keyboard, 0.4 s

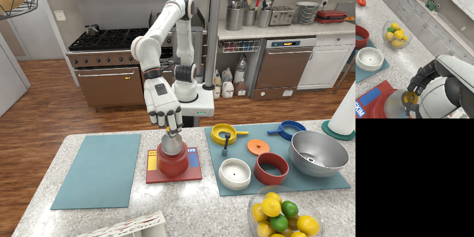R -41 499 548, 1 100 0, 40 -1 -92, 25, tips 23 43 175, 34 89 178, 9 90 177, -14 61 79, -31 59 72. Base. Camera 1653, -2 64 77, 100 3 0

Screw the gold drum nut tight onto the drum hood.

> d9 f2 s5 k1 z4 thumb -2 -15 4 index 2 11 2 middle 0 8 2
